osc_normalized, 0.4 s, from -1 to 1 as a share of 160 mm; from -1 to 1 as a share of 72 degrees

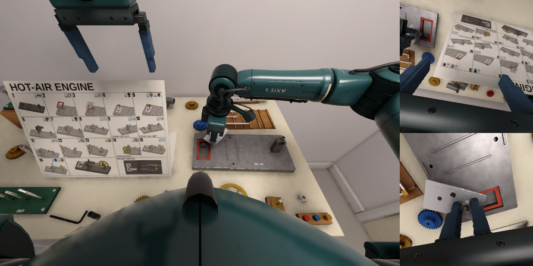R 431 -47 80, 4 4 -100, -99 16 -3, 17. L 409 158 335, 0 0 -100, 0 100 0, 110. Base. Head 0 50. Camera 106 0 483, 64 0 -77, 0 -100 0

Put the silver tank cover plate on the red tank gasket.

[-0.163, 0.171, -0.087, -0.004, -0.022, 0.389, 0.99, 0.000, 0.000, 0.000, 0.000, 0.000, 0.000, -1.00, 0.000, 0.000, 0.000, 0.000, 0.000]
